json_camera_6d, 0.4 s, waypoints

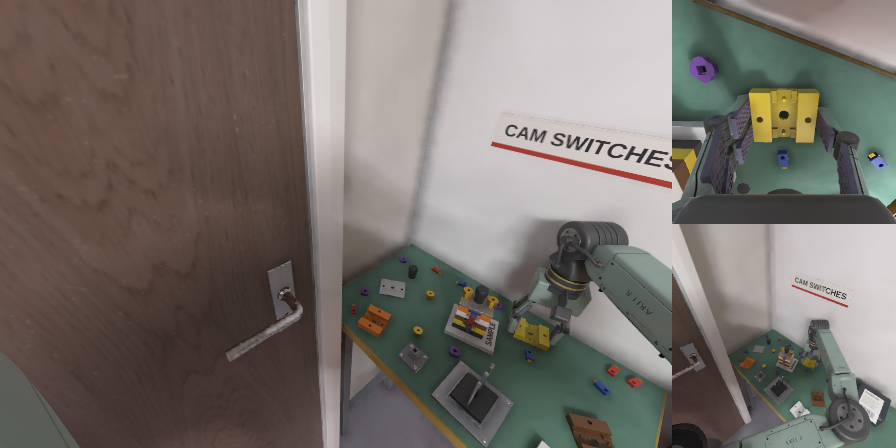R 440 234 608, -1 84 55, 84 30 -44, 63. Base. Camera 549, 0 -84 -55
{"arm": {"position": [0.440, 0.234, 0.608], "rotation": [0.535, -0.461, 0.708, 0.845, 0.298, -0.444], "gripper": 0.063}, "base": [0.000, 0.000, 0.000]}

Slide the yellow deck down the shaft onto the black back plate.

{"arm": {"position": [0.419, 0.171, 0.550], "rotation": [0.785, -0.338, 0.519, 0.619, 0.432, -0.655], "gripper": 0.057}, "base": [0.000, 0.000, 0.000]}
